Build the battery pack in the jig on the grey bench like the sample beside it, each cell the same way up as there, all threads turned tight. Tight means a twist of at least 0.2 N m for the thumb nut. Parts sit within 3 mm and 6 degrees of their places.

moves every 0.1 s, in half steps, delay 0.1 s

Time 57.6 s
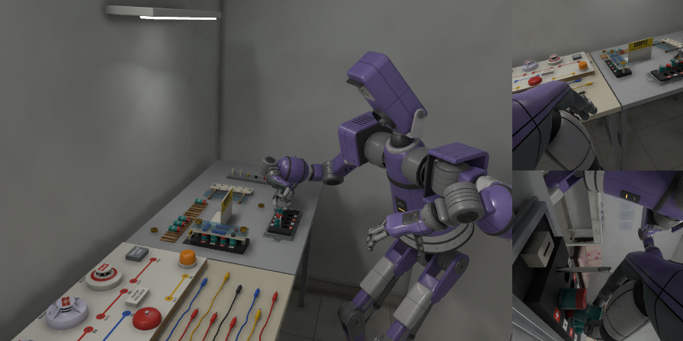C521 R531677620475557421588478457009t515531625i515563625m506546562r490544556e589659680 L595632482510591541597500476096t515512623i521394624m504394625r487393622e684605468

R497504501
R498504499499500502500
R500504500500500504500
R504504502500500511500
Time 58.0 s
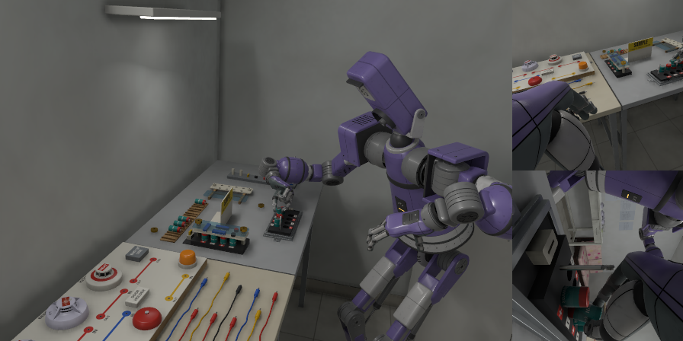C521 R530677620475556421588479457009t515531625i515563625m506546562r490544556e589660680 L595632482510591541597500476096t515512623i521394624m504394625r487393622e684605468

R508506501498500519500
R511508500498500523500
R511508500498500523500
R509508500500500520500
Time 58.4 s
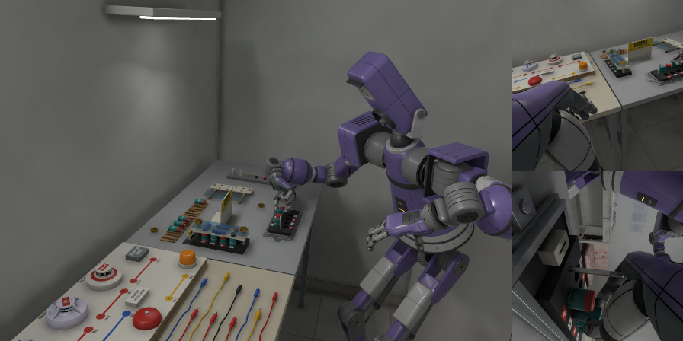C521 R532679620467551421590491457008t515531625i515564625m506546562r490544556e593661679 L595632482510591541597500476096t515512623i521394624m504394625r487393622e684605468

R506508501498500514500
R504508502499500508500
R502508501
R500506500
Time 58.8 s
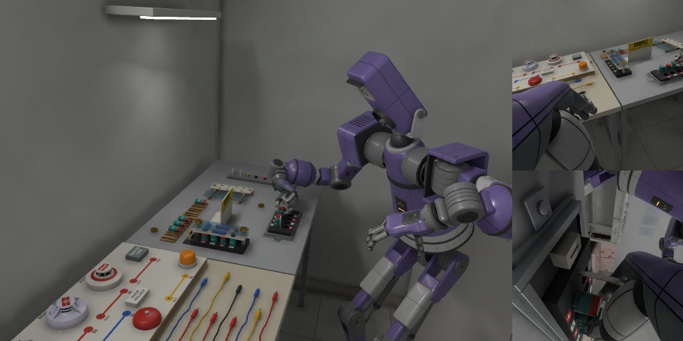C521 R533680620462547420590499457008t515531625i515564625m506546562r490544556e598663678 L595632482510591541597500476096t515512623i521394624m504394625r487393622e684605468

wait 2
Rt501508498i501492498
Rt500503499i500497499
Rt500499500i500501500
Rt500499500i500501500
Rt500498500i500502500
Rt500498500i500502500
Rt501497500i500503500
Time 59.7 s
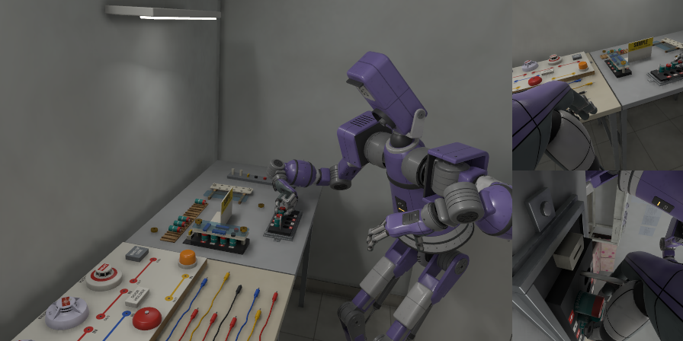C521 R533681620463548420590499457012t514529625i515566625m506546562r490544556e598663678 L595632482510591541597500476096t515512623i521394624m504394625r487393622e684605468

Rt501496500i500502500m500499503r500499502
Rt501498500m500498507r500499505
Rm500498508r500499505
Rm500498505r500499505
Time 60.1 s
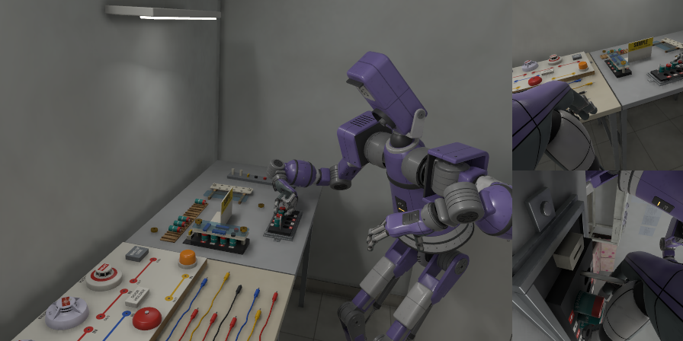C521 R533681620463548420590499457015t515526625i515568625m506544567r490543559e598663678 L595632482510591541597500476096t515512623i521394624m504394625r487393622e684605468

R500490500m500499504r500499505
R500480500m500500502r500498504
R500476500m500500502r500499503
R497474501m500500502
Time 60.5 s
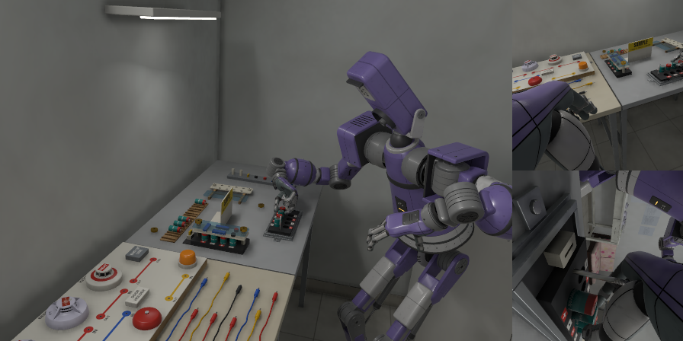C521 R533678620463548421590499457015t515526625i515569625m507543571r490541565e597663679 L595632482510591541597500476096t515512623i521394624m504394625r487393622e684605468

R489458504503504499500m500500502
R475438506509512495500m500501502
R444424517521528488500
R413424527528544482500
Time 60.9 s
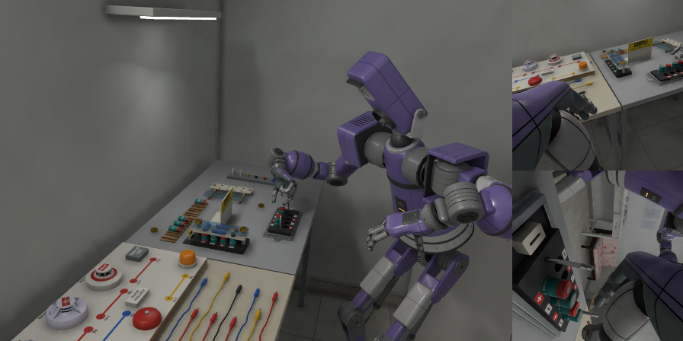C521 R529668622459553426587499451015t515526625i515568625m507543573r490541566e594660681 L595632482510591541597500476096t515512623i521394624m504394625r487393622e684605468

R390432536527556479500e432426535
R379448540523560478500
R376466541517564481500
R368478544510568487500
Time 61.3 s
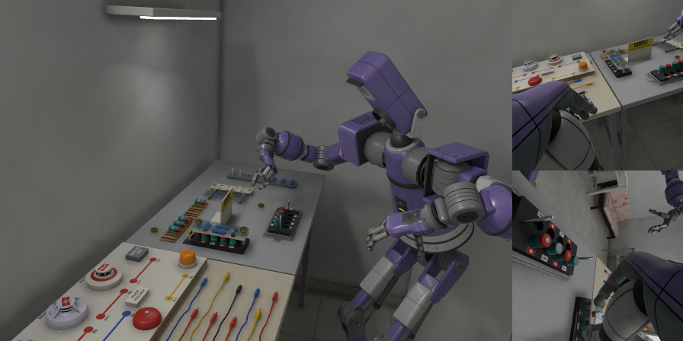C521 R505656630446572457561499421015t515526625i515568625m507543574r490541566e580646688 L595632482510591541597500476096t515512623i521394624m504394625r487393622e684605468

R368494544504568495500
R370508545501566503500
R370528545501566513500e473484492
R378548542499562522500e480504486
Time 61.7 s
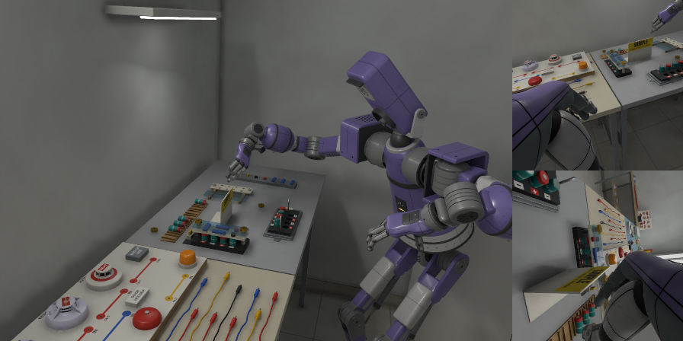C521 R476655640435575488517500401015t515526625i515568625m507543574r490541566e570635688 L595632482510591541597500476096t515512623i521394624m504394625r487393622e684605468

R396574536502554525500e484532477
R414594529504544526500e487554466
R446594517503528519500e496558465
R475580506502514510500e500546471
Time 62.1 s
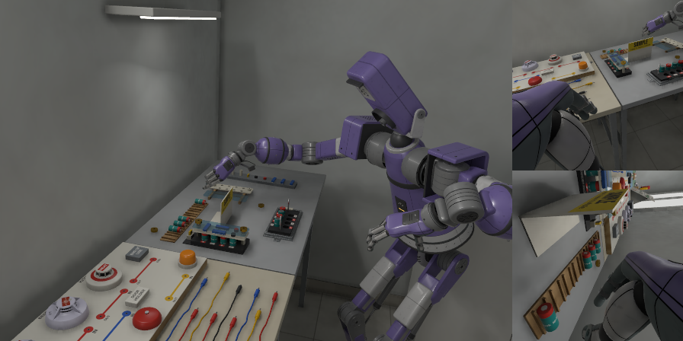C521 R455670648424563514481500402015t515526625i515568625m507543574r490541566e566639683 L595632482510591541597500476096t515512623i521394624m504394625r487393622e684605468

R493560501e504530482
R499536497
R501514498
hold
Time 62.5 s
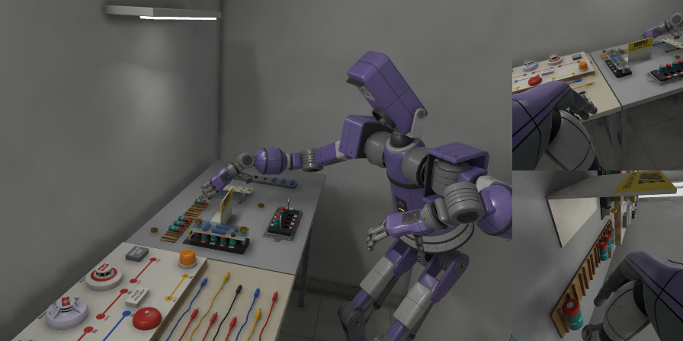C521 R453680649423561518477500403015t515526625i515568625m507543574r490541566e566646679 L595632482510591541597500476096t515512623i521394624m504394625r487393622e684604468

hold
R500502500
R500504500
R501514498
R503524499499498502500
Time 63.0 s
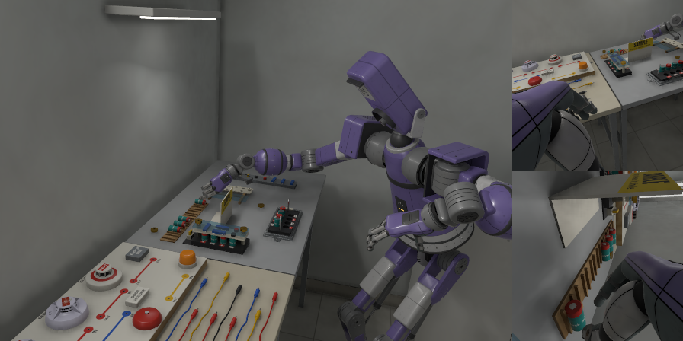C521 R453680649423561518477500403015t515526625i515568625m507543574r490541566e566646679 L595632482510591541597500476096t515512623i521394624m504394625r487393622e684604468

R502530501
R500528500500500500500
R500520500
R500512500
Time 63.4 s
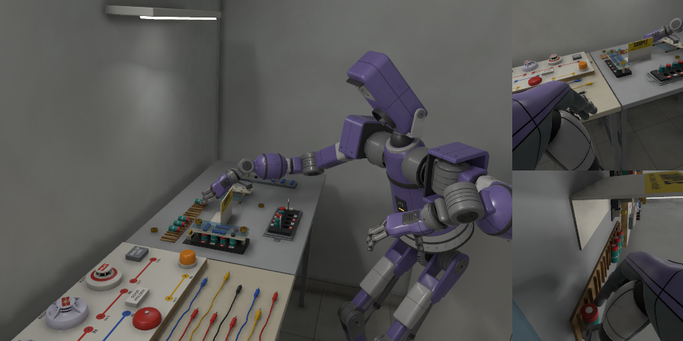C521 R454686649423561517478500402015t515526625i515568625m507543574r490541566e566649677 L595632482510591541597500476096t515512623i521394624m504394625r487393622e684604468

R500508500
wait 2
Rt500504500i500497500
Rt500506500i500495500
hold
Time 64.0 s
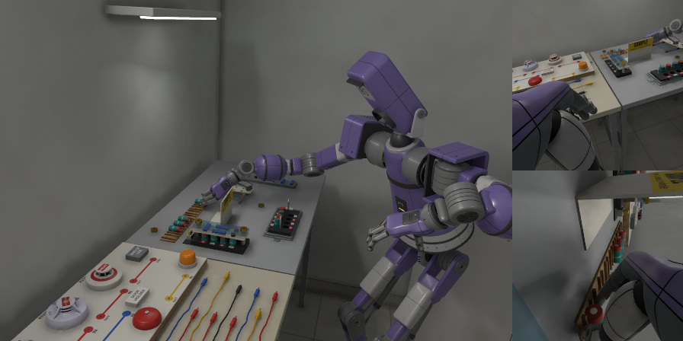C521 R454687649423561517478500402014t515526625i515568625m507543574r490541566e566650677 L595632482510591541597500476096t515512623i521394624m504394625r487393622e684604468

Rt500503499i500497499
Rt501508498i501493498m500500499r500500499
Rt502513496i502488496m500500497r500500497
R500500500t502510497i502491498
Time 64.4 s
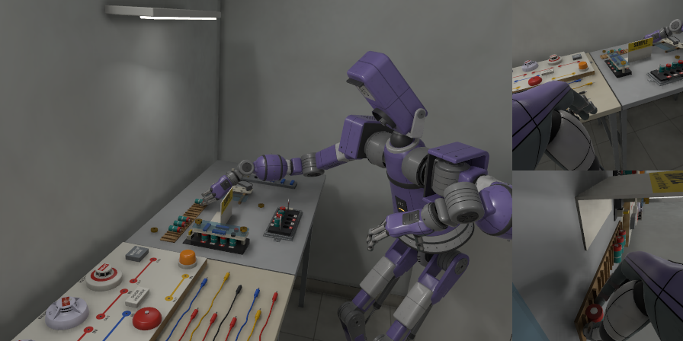C521 R454687649423561517478500402010t514529624i515565625m507543574r490541566e566650677 L595632482510591541597500476096t515512623i521394624m504394625r487393622e684604468

R500488500t502510498i502491498m500500497r500500497
R500472500t502510497i502490497m500500497r500500497
R503448497499496497500t501507498i501492498m500500497
R511430494500488496500m500500497r500500497
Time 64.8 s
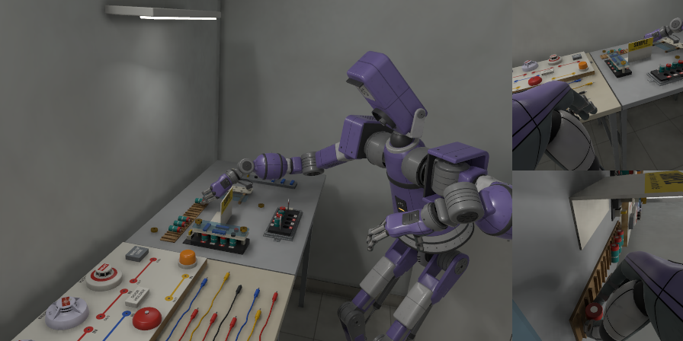C521 R454685649423561517478500402007t515531624i516564625m507543570r490541562e566649678 L595632482510591541597500476096t515512623i521394624m504394625r487393622e684605468

R528408486500468485500t500508498i500492498m500500497
R546398477501450474500m500500497r500501497
R558404469506436468500t501511497i501490497m500500497
R563428467509430467500t501513496i502488496r500501498
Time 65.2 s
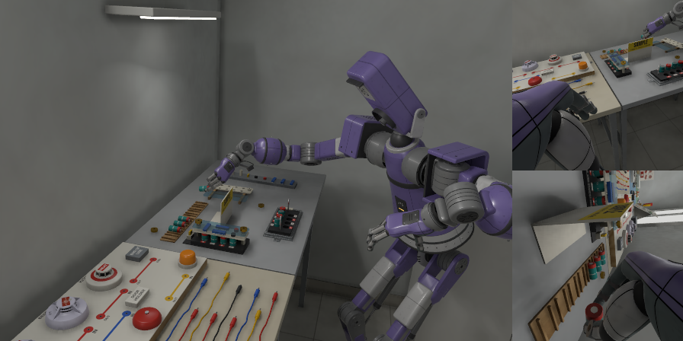C521 R460667645428569502499502400008t515531624i515564625m507543566r490541559e563638683 L595632482510591541597500476096t515512623i521394624m504394625r487393622e684604468

R566442466513428466500t501515496i502486496m500501498r500501498
R566454466517428466500t502516495i503484495
R566462462522428470500t502518494i503483494r500501499
R563468458525430474500i503482494m500501499e442470448
